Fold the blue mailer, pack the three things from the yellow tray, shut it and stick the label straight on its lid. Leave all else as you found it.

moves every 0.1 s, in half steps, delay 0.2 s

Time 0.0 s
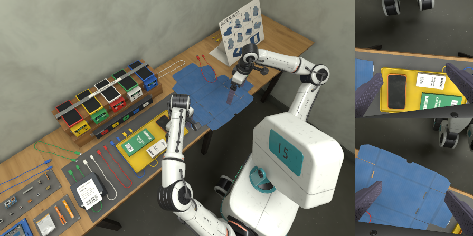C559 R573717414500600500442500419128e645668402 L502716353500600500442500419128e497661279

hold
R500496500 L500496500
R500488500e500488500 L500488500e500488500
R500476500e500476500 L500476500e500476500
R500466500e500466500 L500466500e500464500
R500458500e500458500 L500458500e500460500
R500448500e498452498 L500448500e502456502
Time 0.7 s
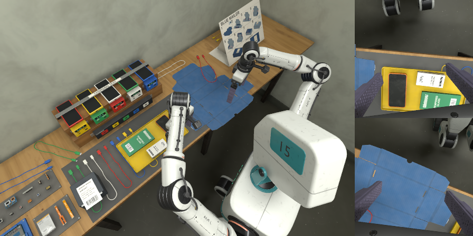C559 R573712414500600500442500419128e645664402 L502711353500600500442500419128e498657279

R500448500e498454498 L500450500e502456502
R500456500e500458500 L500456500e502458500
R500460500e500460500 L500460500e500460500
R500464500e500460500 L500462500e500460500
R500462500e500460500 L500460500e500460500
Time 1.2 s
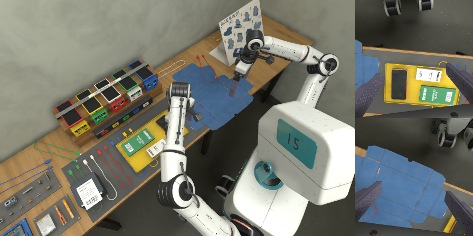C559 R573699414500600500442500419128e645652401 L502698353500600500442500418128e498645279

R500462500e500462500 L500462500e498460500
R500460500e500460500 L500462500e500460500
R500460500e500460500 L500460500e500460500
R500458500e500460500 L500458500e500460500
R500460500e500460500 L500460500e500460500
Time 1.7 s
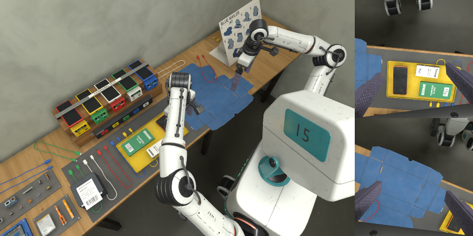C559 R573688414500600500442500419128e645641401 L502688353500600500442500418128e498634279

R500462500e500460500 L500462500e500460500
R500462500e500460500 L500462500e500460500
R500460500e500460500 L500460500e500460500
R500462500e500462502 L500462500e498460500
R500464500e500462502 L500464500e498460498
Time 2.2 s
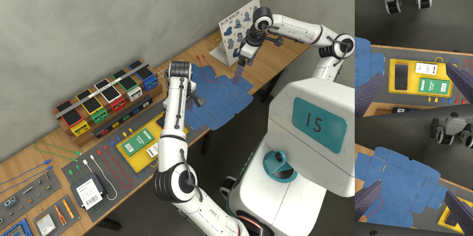C559 R573677414500600500442500419128e645630401 L502677353500600500442500418128e498623279

R500470500e502464502 L500470500e496462498
R500480500e502474502 L500480500e496472498
hold
hold
hold
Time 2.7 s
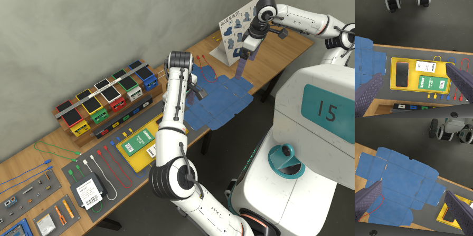C559 R573670414500600500442500419128e645622402 L502670353500600500442500418128e497615279

hold
hold
L500498500 B499500499
B493500490
B481500474
B467501457
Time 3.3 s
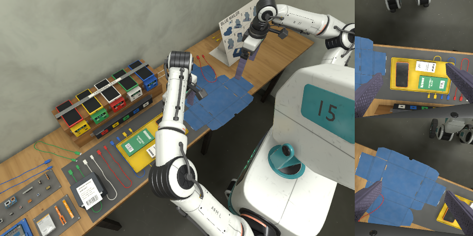C559 R575671414500600500441500419128e647622401 L503670353500600500441500419128e498615279

R510496497 L510496499 B457502444
B451503437
B451503436
B455503441
B463502451
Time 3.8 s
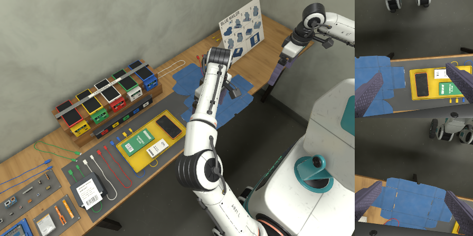C559 R619670400500600500426500433128e686622372 L536670355500600500426500433128e515615284

B474501466
L494502502 B489500484
R494502504 B503500495
R492502504 L492502502 B516500495
L496502502 B528500488
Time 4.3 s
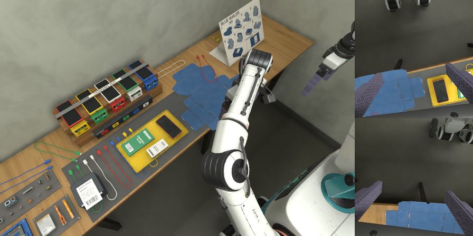C559 R640670389499600500419500442128e704622354 L553670354499600500419500441128e524615285

B539499482
B548499477
R500502504 B555499474
B560499471
B564498470
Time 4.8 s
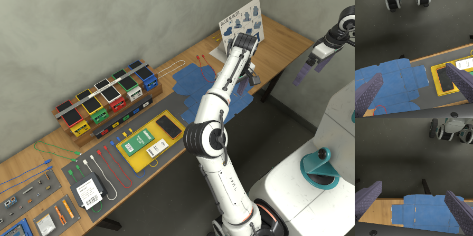C559 R636670405500600500415500447128e697622366 L546670376500600500415500447128e513615310

L502500502 B565498469
B563498470
B559498472
B553498475
B545499478
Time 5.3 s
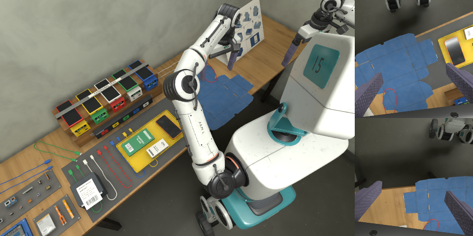C559 R633670431500600500410500457128e689622385 L541670413500600500410500457128e501615350

B535500483
R500498498 L500498496 B524500488
B512500494
hold
hold
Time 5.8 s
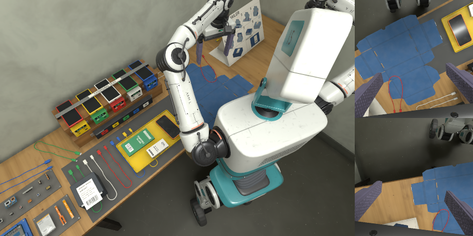C559 R633670445500600500407500463128e686622395 L539670431500600500407500463128e496615371

hold
hold
hold
hold
hold
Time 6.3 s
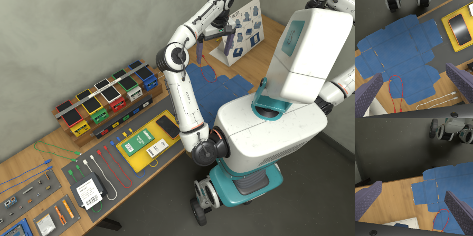C559 R633670444500600500407500462128e686622395 L540670430500600500407500462128e496615371

hold
L498502502
L496506504502500502500
L494510506502498504500
L492516508502496506500e498508506
L491522515504496508500e495514510
L487526519506498508500e493514510
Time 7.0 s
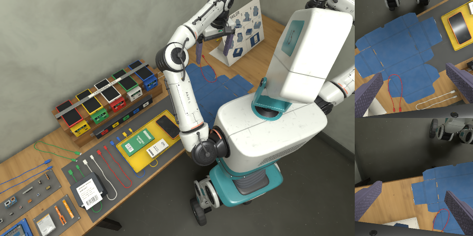C559 R633670444500600500407500462128e686622395 L539671432498600501408499461128e496616371

L485528521509498510500e492514508
L483532523511496511500e493518510
L484534527513496511500e493520512
L484538531515496511500e491522513
L486540535517496511500e491526515
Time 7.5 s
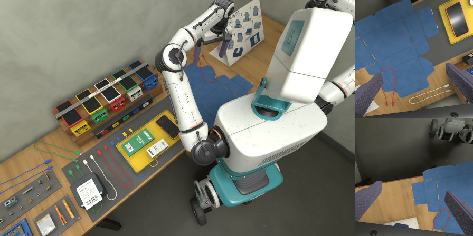C559 R633670444500600500407500463128e686622395 L535679437489599509409493458128e494621375

L488540539521498511500e489530517
L492538541523500511500e489532517
L496538542525500511500e489534517
L503536546527502508500e489536517
L511532547530504504500e487538517
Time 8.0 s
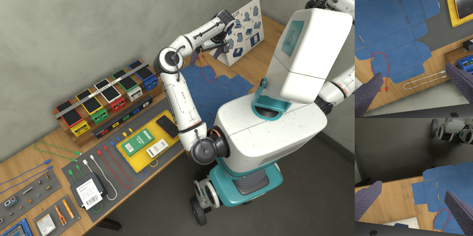C559 R633670444500600500407500462128e686622395 L531690447478594526411492455128e491629379

L521528547532506502500e487542515
L531524546536508498500e487546515
L541518544538510496500e489548515
L552510541538512492500e487550513
L564502536539516486500e487552511
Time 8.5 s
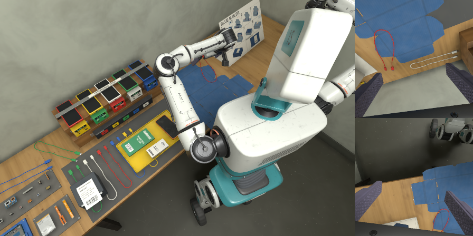C559 R633670444500600500407500463128e686622395 L537698460478582553409503458128e488641383

L572492532541520482500e482554507
L578478531543530481500e476554501
L580464529545542485500e466556494
L577452521548552491500e459554486
L576446504550558497500e457554481
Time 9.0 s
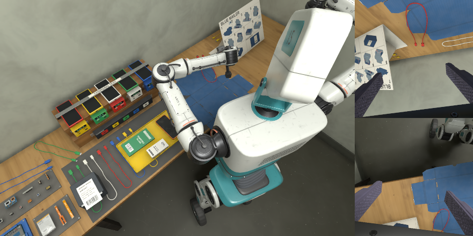C559 R633670444500600500407500462128e686622395 L556696469503557582405528484128e483655385

L577444479550560501500e455558477
Re500494500 L577444453552560505500e456558473
L576442435556560507500e462548472
L574434434557558509500
L569428440555554513500
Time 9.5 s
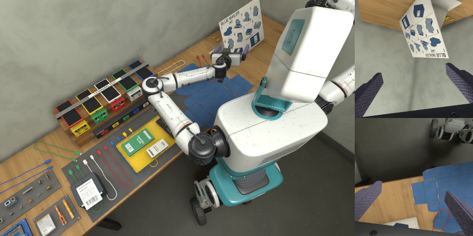C559 R633670444500600500407500463128e686622394 L577681464551517585414520547128e472669378

L561434442553550517500e492510492
L550458437549548521500e494502494
L540482434546546527500
L528510432544544533500
L516534437540542538500e494508494
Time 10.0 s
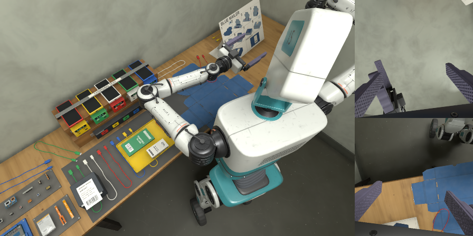C559 R633670444500600500407500462128e686622394 L593666447585494552448475582128e470672376

L503556444537540542500e496504496
L487572455533536546500e496504496
L472584466529530550500e496504496
L457594477523526553500e496502496
L441598487519522553500e498500498
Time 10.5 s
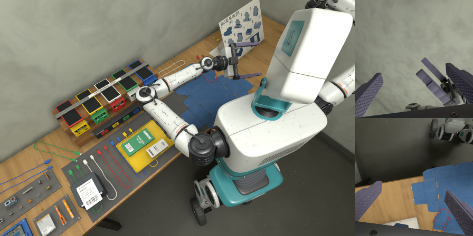C559 R633670444500600500407500463128e686622394 L594679433596518520496435576128e468673375

L428598496517520553500e498500498
L418594503513516553500e498500498
L410586509509512554500e500500500
L403580512507508552500e500500500
L397570512505506550500e498500498
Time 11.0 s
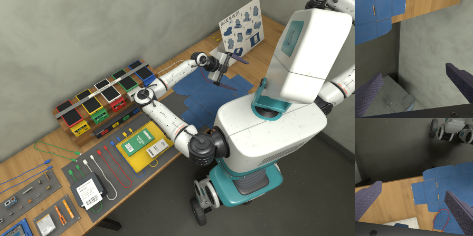C559 R633670444500600500407500462128e686622394 L576705431579561509543434562128e467674374

L393560512503504548500e498500498
L395550512501502544500e500500500
L398540510498500542500e500500500
L404530508498498538500e500500500
L410522505498496534500e500502500
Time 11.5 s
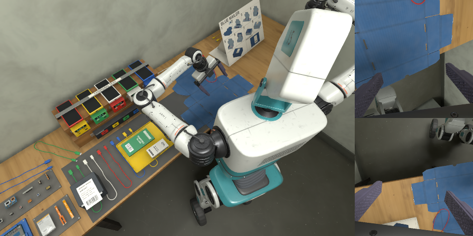C559 R633670444500600500407500462128e686622394 L547722434546588508570458558128e467675373

L416518503496496532500e500498500
L426514500496496528500e500500500
L436508500497496524500
L444504499497496520500e500500500
L456502499497496516500e502502502
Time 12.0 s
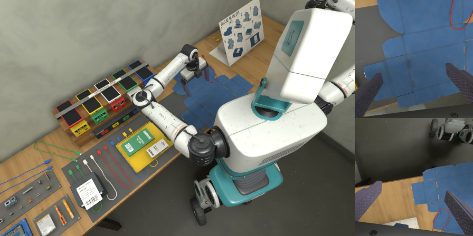C559 R633670444500600500407500463128e686622394 L524727435518598506577482561128e466675373

L468502496497498512500e504504504
L478500497498498508500
L488500499
L496500500500500502500
hold
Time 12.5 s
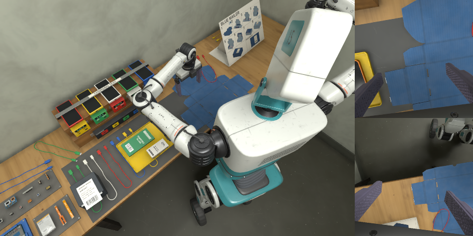C559 R633670444500600500407500462128e686622394 L515728434506600505577492564128e466675372

hold
hold
hold
R502500502500502502500
R506502506500504504500
R513504511500508508500
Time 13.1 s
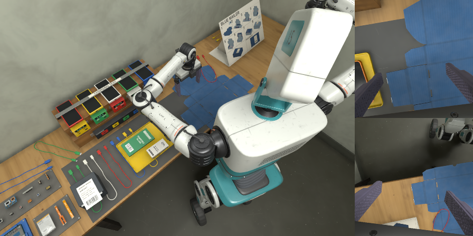C559 R633670444500600500407500463128e686622394 L514728434506600505577493564128e466675373

R517506517501514512500
R523510523501518514500e524528493
R528514526501520518500e527534488
R532518530501522522500e531546490
R534526534499526524500e534556492
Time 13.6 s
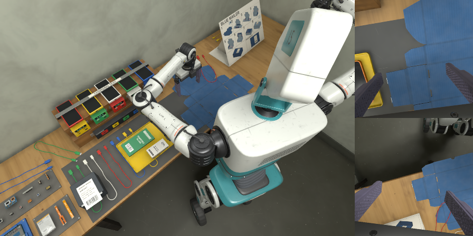C559 R637672448490599501404490474128e692629393 L514727435506600505577493564128e466675373

R532536538498528526500e532564496 L500500500
R528544540496528528500e530576500
R525554543494530530500e526584502
R515566547492528531500e518586507
R501574548490526531500e509594517
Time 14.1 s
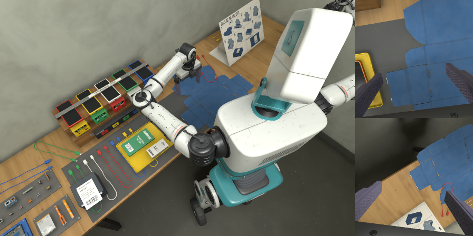C559 R646681458465594504406465499128e700648393 L514728434506600505577493564128e466675373

R485584549488524531500e500598526
R465590548486520529500e488598533
R445596547484516527500e474598540
R421594547483510523500e459592550
R402598540483504515500e445580559
